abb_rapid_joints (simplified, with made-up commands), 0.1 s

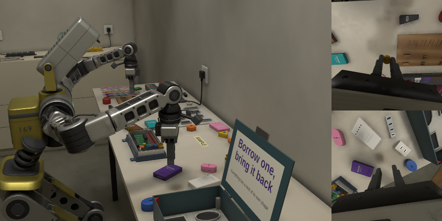R joints 143 78 -125 90 -80 107 31, 379 -479 917, 0 0 -100, -36 -93 0, 30. L joints 109 67 -88 94 100 -110 13, 422 373 920, 0 0 -100, 28 96 0, 20. Torso joints 230. Base. Camera 75 -1560 1430, 25 92 -30, 96 -27 -3
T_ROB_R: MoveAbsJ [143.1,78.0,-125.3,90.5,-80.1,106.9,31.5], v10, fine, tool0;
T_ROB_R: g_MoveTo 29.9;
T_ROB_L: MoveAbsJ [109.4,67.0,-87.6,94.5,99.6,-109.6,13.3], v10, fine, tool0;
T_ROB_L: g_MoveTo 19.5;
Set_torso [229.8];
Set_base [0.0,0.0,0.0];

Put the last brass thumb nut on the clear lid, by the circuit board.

T_ROB_R: MoveAbsJ [142.8,77.7,-125.4,90.1,-79.9,106.6,31.4], v20, fine, tool0;
T_ROB_L: MoveAbsJ [109.1,66.8,-87.7,94.1,99.5,-109.3,13.0], v20, fine, tool0;
T_ROB_L: g_MoveTo 0.0;
Set_base [5.2,0.0,0.7];
